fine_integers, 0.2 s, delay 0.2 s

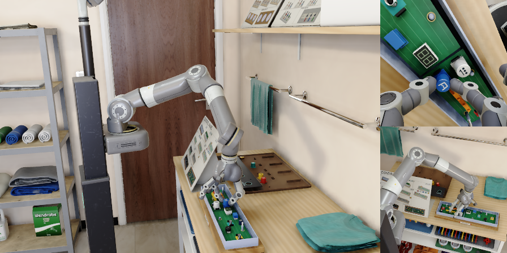R 376 -470 72, -1 15 -99, -64 75 12, 18, tips 0 -23 175, 30 96 176, 0 19 177, -30 95 177. Base. Camera -190 -1717 738, 31 92 -26, 94 -33 -4
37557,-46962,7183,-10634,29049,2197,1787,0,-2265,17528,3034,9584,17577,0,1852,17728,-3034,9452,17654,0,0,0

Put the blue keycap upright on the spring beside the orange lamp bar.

37595,-46957,6857,-10750,29354,1394,297,0,-1245,17176,3034,9555,17589,0,299,17122,-3034,9443,17661,1,0,3
